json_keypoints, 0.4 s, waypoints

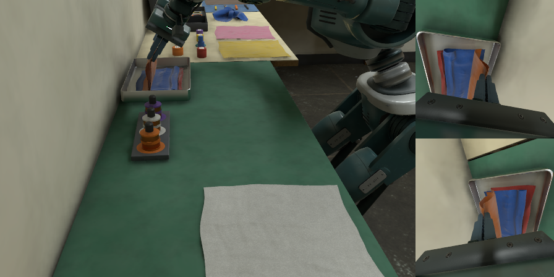R 586 -238 116, 52 18 -84, -85 0 -53, 2. L 588 -34 116, 52 -17 -84, 85 0 52, 2. Base. Camera 478 1162 449, -3 -89 -45, -100 4 -1
{"right": {"points": [524.1, -259.7, 216.4, 595.4, -238.3, 121.7, 576.9, -238.3, 110.2]}, "left": {"points": [525.9, -13.6, 216.9, 597.2, -34.1, 121.9, 578.6, -34.1, 110.5]}, "base": [0.0, 0.0, 0.000]}

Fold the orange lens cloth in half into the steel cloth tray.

{"right": {"points": [498.0, -260.5, 192.1, 568.0, -239.0, 96.5, 550.9, -239.1, 86.0]}, "left": {"points": [499.6, -13.4, 193.0, 569.6, -33.8, 97.2, 552.5, -33.8, 86.8]}, "base": [0.0, 0.1, 0.000]}
